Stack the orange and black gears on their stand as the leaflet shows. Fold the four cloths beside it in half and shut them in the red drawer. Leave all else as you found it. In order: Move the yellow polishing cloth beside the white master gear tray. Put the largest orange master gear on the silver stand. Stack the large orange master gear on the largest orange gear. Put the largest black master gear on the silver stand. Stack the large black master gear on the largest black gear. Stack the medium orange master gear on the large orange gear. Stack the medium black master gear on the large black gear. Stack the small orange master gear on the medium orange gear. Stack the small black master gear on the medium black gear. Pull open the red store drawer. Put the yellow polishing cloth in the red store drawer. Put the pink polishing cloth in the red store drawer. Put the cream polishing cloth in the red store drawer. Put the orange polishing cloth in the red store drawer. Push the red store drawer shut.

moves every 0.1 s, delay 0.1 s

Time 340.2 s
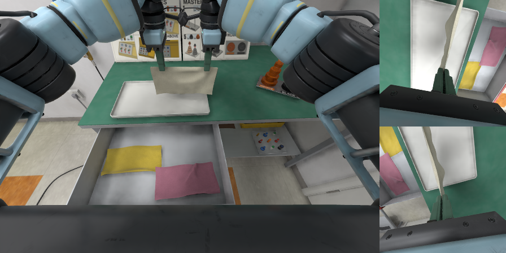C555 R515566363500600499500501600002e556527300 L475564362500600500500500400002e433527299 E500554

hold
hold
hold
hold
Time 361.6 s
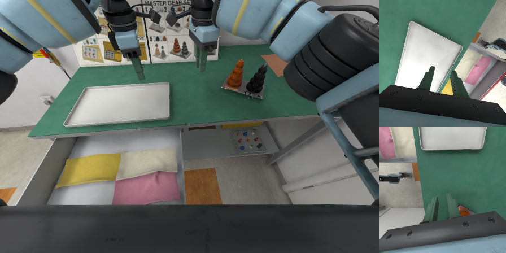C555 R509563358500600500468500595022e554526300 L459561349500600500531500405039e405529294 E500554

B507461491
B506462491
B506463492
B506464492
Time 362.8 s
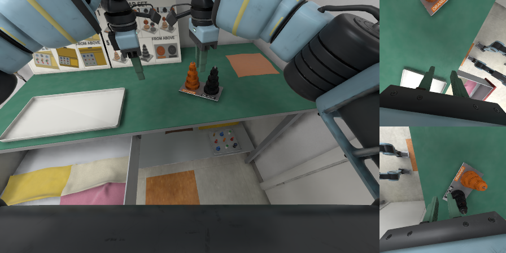C555 R509563358500600500468500595022e555526300 L459561349500600500531500405039e406529294 E500554

B502492498
B501496499
B503498499
B510496496
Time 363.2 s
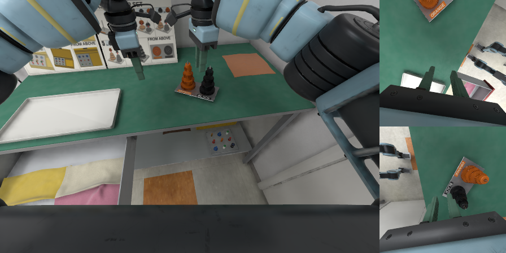C555 R509563358500600500468500595022e556526300 L459561349500600500531500405039e408529294 E500554

B521491492
B532486488
B542482484
B550479481
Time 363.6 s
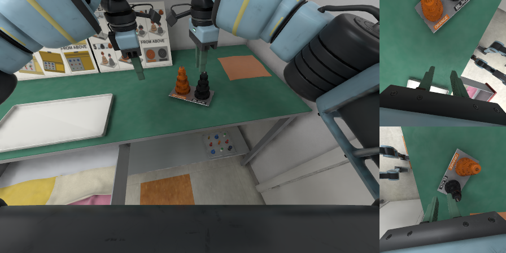C554 R509563358501600500468500595022e555526298 L459561349501600500531500405039e406529292 E500554

B556477479
B559475478
B561475477
B560475477
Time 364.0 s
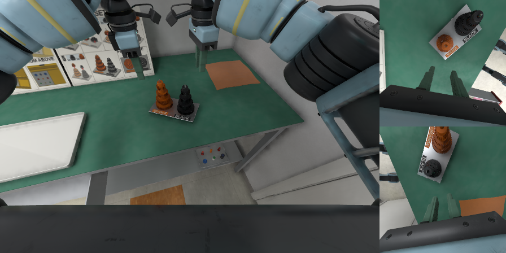C555 R509563358500600500468500595022e554526297 L459561349501600500531500405039e406529290 E500554

B556476478
B551478480
B544482483
B535486487
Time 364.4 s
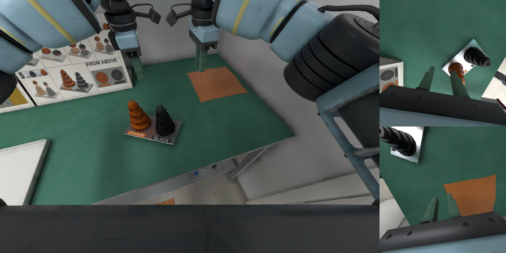C555 R509563358500600500468500595022e554526297 L459561348500600500531500405039e406529291 E500554

B525490491
B514494495
hold
hold
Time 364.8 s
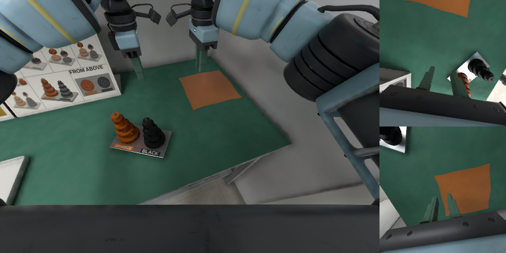C555 R509563358500600500468500595022e556526299 L459561348500600500531500405039e407529293 E500554

hold
hold
hold
hold
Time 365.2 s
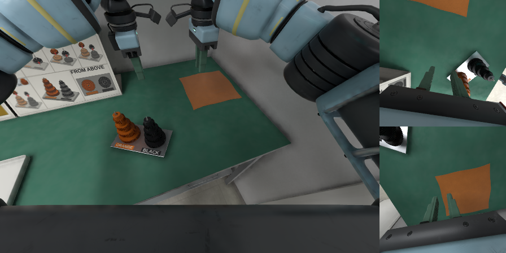C555 R509563358500600500468500595022e556526300 L459561349500600500531500405039e408529294 E500554

hold
hold
hold
R500503500
R500507500
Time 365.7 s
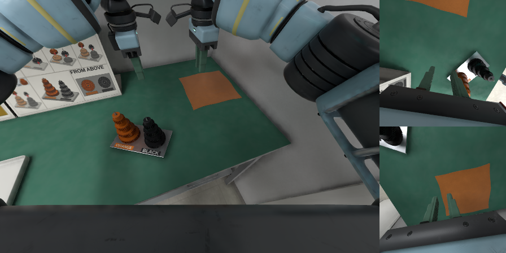C555 R509563358500600500468500595022e556526300 L459561349500600500531500405039e408529294 E500554

R500513501
R500518501
R499523501
R499526501
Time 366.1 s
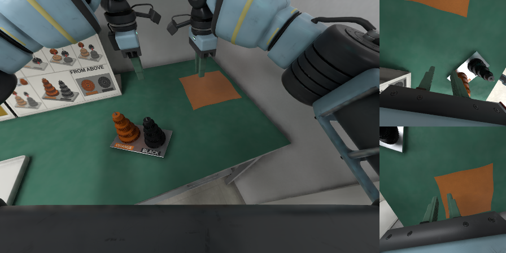C555 R509569358501600500468500595022e557529300 L459561349500600500531500405039e408529294 E500554

R499526501
R500527501
R499527501
R499527501
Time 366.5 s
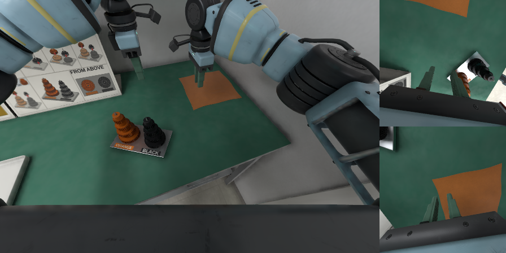C555 R509581359500600500468500595022e558536301 L459561349500600500531500405039e408529294 E500554

R499527501
R500527500500501500500
R500527501e502511499
R500527501
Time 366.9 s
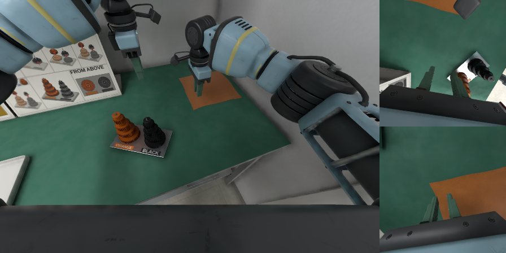C555 R508592359501600500469500595022e559542301 L459561349500600500531500405039e408529294 E500554

R500524501
R500520500
R500514500
R500509500
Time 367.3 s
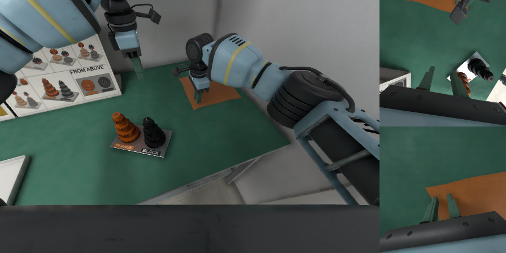C555 R508602359501600500469500595022e559547301 L459561349500600500531500405039e408529294 E500554

R500505499
hold
R500500500
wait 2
R500501500
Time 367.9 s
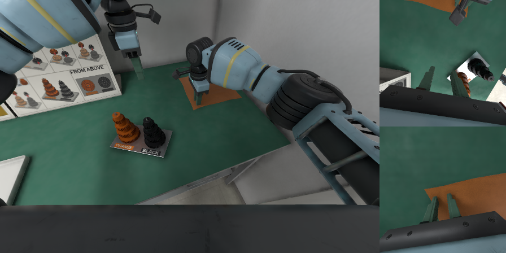C555 R508604359501600500469500595022e559548301 L459561349500600500531500405039e408529294 E500554

R500502500
R500502500
R500502500
R500503500
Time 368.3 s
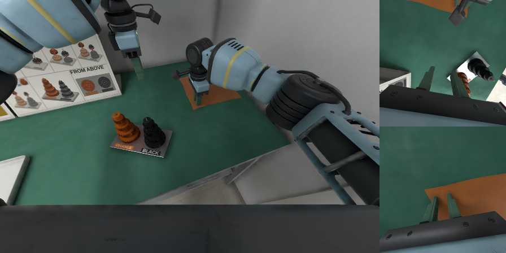C555 R508604359501600500469500595022e559549301 L459561349500600500531500405039e408529294 E500554

R500503500
hold
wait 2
R499502498
R498502496
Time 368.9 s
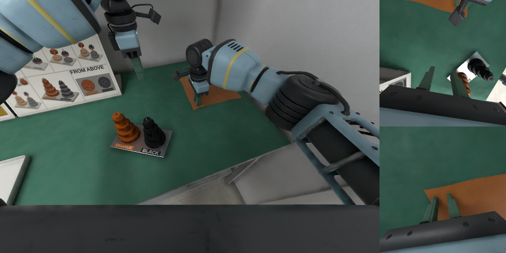C555 R508605359501600500469500595022e559549301 L459561349500600500531500405039e408529294 E500554

R497502494
R496502492
R495503490
R495503490
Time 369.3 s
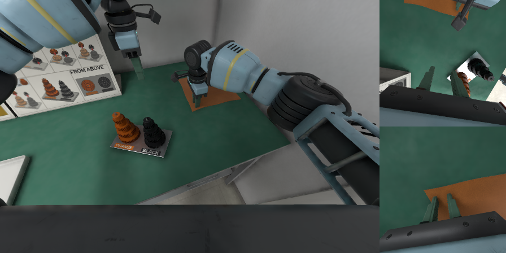C555 R507605356501600500469500595022e560550301 L459561349500600500531500405039e408529294 E500554

R495503489
R495503489
R495503489
R494503489
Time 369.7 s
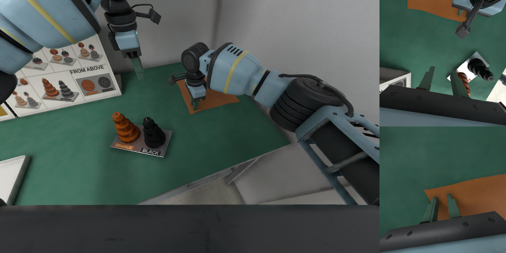C555 R504605352501600500469500595022e562550301 L459561349501600500531500405039e408529294 E500554

R494503489
R494503488
R495503488
R495502489
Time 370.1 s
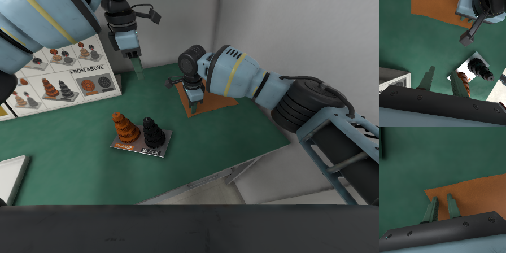C555 R502605347501600500469500595022e563551301 L459561349500600500531500405039e408529294 E500554

R495502489
R494503489
R494503489
R494502489
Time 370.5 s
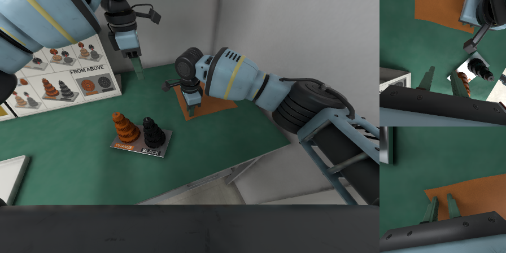C555 R500605343501600500469500595022e564552301 L459561349500600500531500405039e408529294 E500554

R495503489
R495503489
R495503488
R494503488
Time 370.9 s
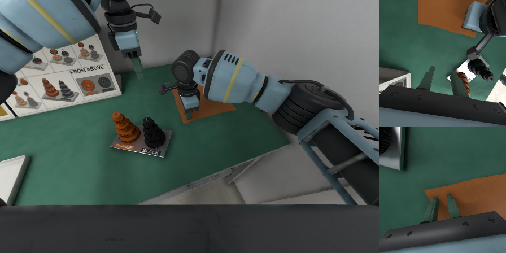C555 R497605338501600500469500595022e564553301 L459561349500600500531500405039e408529294 E500554

R495503489
R495503490
R495503491
R496502492
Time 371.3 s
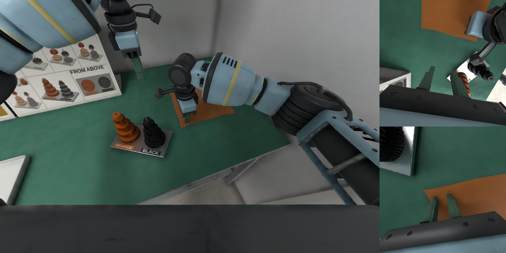C555 R495605334500600500469500595022e565554300 L459561349500600500531500405039e408529294 E500554

R498503495
R499503497
hold
hold
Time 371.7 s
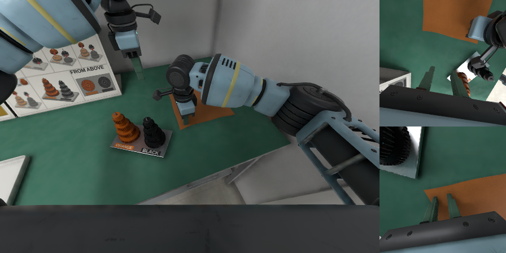C555 R494605332500600500469500595022e564554300 L459561349500600500531500405039e408529294 E500554

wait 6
R500499500 L501501500
R501496501 L502502500e500496500
R503490503501500501500 L505504500
R506486505501500501503 L507505500
R509485509 L510508501
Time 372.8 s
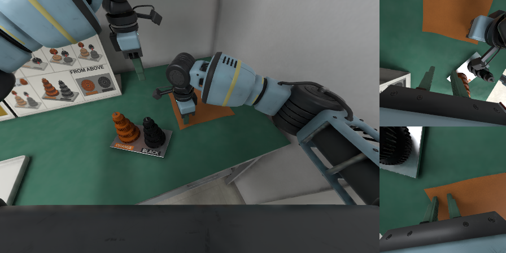C555 R495603332500600500469500595022e565553300 L460562349500600500531500405039e408528294 E500554

R512487512 L512510502
R515490516 L514513503
R518494518500500500506 L516514504
R519496519 L517515504
